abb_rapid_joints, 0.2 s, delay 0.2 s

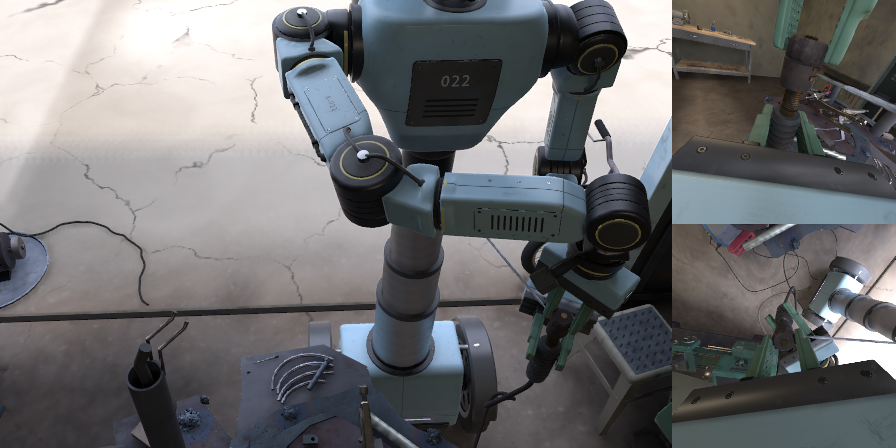R joints 85 -10 -78 64 -101 100 123, 445 118 288, 0 -1 -100, -77 -64 1, 30. L joints -11 9 -12 121 -149 27 -24, 456 112 200, 89 -45 -10, -45 -89 0, 33. Torso joints 450. Camera 909 -221 989, -68 3 -73, 4 100 0
T_ROB_R: MoveAbsJ [84.7,-10.3,-77.6,64.5,-100.9,100.3,123.5], vmax, fine, tool0;
T_ROB_R: g_MoveTo 30.1;
T_ROB_L: MoveAbsJ [-10.5,8.5,-12.1,121.0,-148.6,27.0,-23.6], vmax, fine, tool0;
T_ROB_L: g_MoveTo 32.5;
Set_torso [449.6];

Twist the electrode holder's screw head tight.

T_ROB_R: MoveAbsJ [84.9,-9.7,-77.9,65.3,-100.3,99.5,152.0], vmax, fine, tool0;
T_ROB_R: g_MoveTo 0.0;
T_ROB_L: MoveAbsJ [-10.6,8.2,-11.9,121.3,-148.8,27.8,-23.1], vmax, fine, tool0;
T_ROB_L: g_MoveTo 0.0;
